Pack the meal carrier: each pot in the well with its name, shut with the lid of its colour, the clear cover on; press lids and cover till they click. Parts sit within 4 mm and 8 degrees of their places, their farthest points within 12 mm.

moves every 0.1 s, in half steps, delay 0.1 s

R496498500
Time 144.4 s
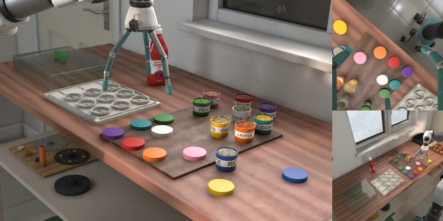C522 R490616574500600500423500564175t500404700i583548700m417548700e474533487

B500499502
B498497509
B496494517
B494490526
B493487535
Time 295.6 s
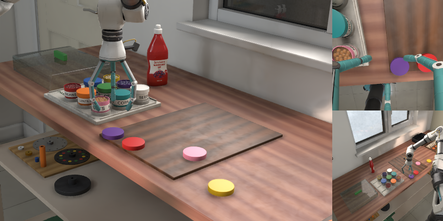C522 R472650611500600501507501400088t500450700i544525700m457525700e462516544

R564526383497512499500
R558538394498512501500
R544546421497510499500
R529548449499510498500
R512536474
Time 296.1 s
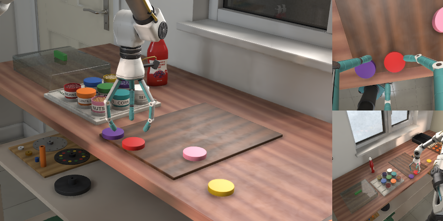C522 R483657591500600501500501400088t500450700i544525700m457525700e460518535

hold
hold
hold
hold
R496514502t500502500i498499500m502499500
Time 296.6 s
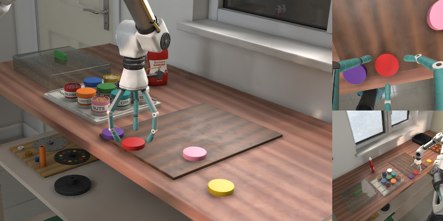C522 R485660589500600500497500400088t500450700i544525700m457525700e460518535

R495528503498502501500t500505500i496498500m504497500
R495532503i496498500
R496524502t500505500i496498500m504497500
Rt500505500i496497500m505498500
Rt500505500i496497500m505498500
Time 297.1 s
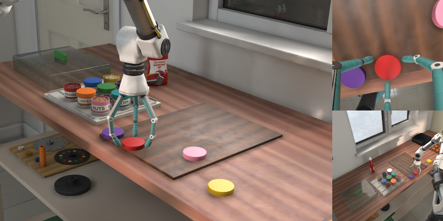C522 R484666589500600500497500400074t500457700i538522700m462522700e463521538

Rt500505500i495497500m505498500
Rt500506500i495498500m504497500
Rt500506500i495498500m504497500
R498494501t500501500i495497500m504497500
R498476501t500504499i495496499m505497499
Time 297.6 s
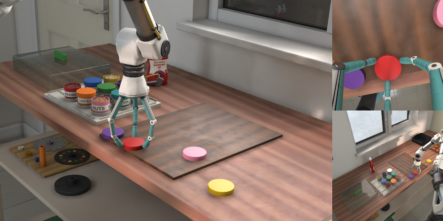C522 R484666589500600500497500400063t500463700i533520700m467519700e463521538

R495454504t500509498i490493498m511494498
R485426519502498499500i489494497m511494497
R472408538502494499500t500509498
R452414565500490500500
R436436588498486501500
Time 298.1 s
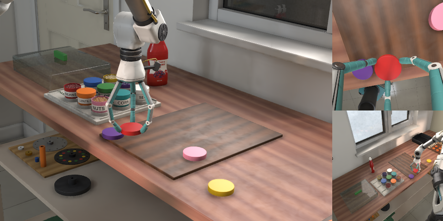C522 R480651595501600500499500400061t500464699i533519699m468519699e457514536

R427464606498484501500i489493498m511494498
R421484613501484502500
R420492616501484502500
R420498614501484502500
R420498614500484500500
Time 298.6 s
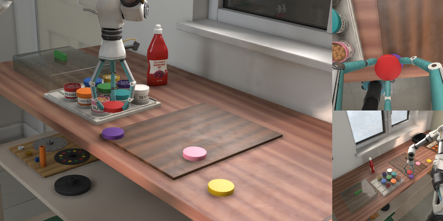C522 R464647618500600499511499401061t500464699i533519699m468519699e463515551

R420498614502484499500
R418498615502484499500
R418498615503484501500
R420496616503482501500e525552603
R420496616503482501500e507532616
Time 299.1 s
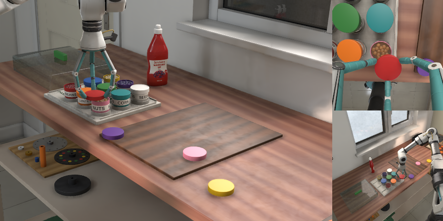C522 R447647643500600499524499403061t500464699i533519699m468519699e470525573

R420494614503484501500
R418496615503484501500
R419496612503484501500
R423498603503482501500
R435498587503482501500
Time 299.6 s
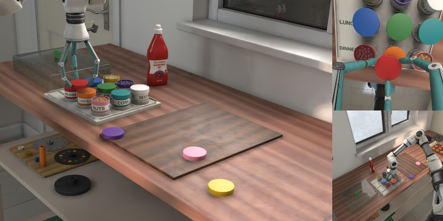C522 R430647667501600499536499407061t500464699i533519699m468519699e462523602

R449498565501484502500
R469498537501490502500
hold
R496498500503498501500
hold
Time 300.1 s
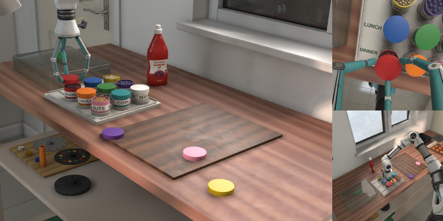C522 R423647676500600499542500409061t500464699i533519699m468519699e458523612

Rt500507499m511495498
hold
R497498499
R498498496
hold
hold
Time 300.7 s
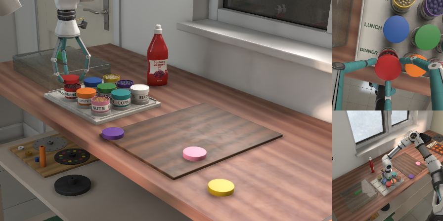C522 R423647676500600500543500410061t500464699i533519700m468519699e458523611

hold
hold
R506504513490500503500
R515512526481500507500
R514518529476500509500
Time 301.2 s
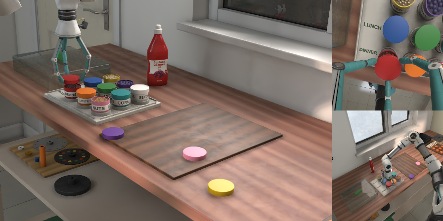C522 R424648677498600495543496410061t500464699i533519700m468519699e457525614

R507520519479500508500
R500516504i488494498m511494498
R496512495496500502500
R494506492
R495504489
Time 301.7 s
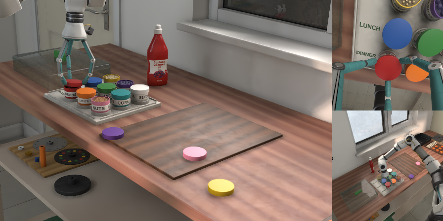C522 R425652679495599486543490410061t500464699i533519700m468519699e456530620

R495504489504500498500
R496504491507500497500
R496506491515500495500
R495506494519500493500
R495508494519500493500
